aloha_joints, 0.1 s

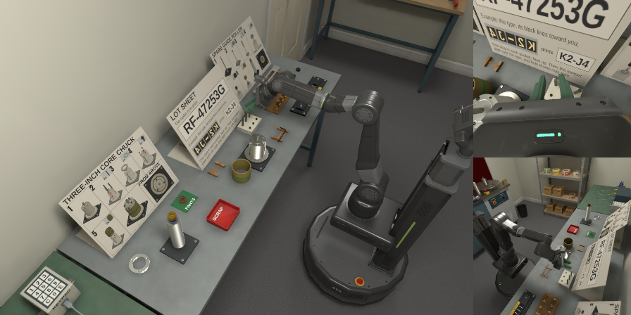R joints -3 25 61 23 55 -34, 701 46 148, 61 35 -71, 50 -86 0, 26. Torso joints 185. Base. Camera 83 1158 1293, 34 -55 -76, -85 -52 0
[-0.053, 0.440, 1.057, 0.403, 0.964, -0.589, 0.24, 0.185, 0.000, 0.000, 0.000]

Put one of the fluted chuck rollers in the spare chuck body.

[-0.053, 0.443, 1.059, 0.405, 0.959, -0.593, 0.24, 0.185, 0.000, 0.000, 0.000]
